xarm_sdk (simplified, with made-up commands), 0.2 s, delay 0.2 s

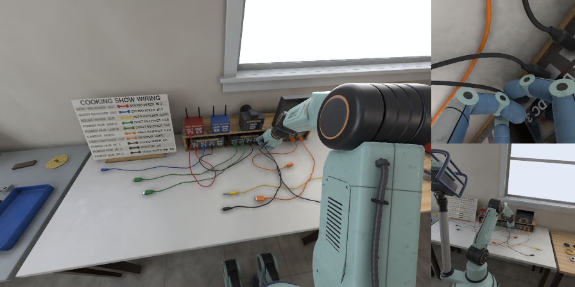R 572 -147 26, 40 -1 -92, 92 0 40, 9, tips 0 17 113, 10 4 132, -10 4 132. Base. Head -8 45. Camera 61 199 596, 70 -10 -71, -14 -99 0
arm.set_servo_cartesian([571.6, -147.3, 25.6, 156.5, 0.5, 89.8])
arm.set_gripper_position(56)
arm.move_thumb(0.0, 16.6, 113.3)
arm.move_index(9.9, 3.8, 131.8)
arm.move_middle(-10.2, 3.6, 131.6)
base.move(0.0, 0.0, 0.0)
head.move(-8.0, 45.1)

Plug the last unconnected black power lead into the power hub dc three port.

arm.set_servo_cartesian([563.1, -147.5, 35.9, 156.9, -0.1, 87.3])
arm.set_gripper_position(106)
arm.move_thumb(0.0, -19.3, 134.1)
arm.move_index(13.3, 9.5, 132.8)
arm.move_middle(-13.2, 8.3, 132.8)
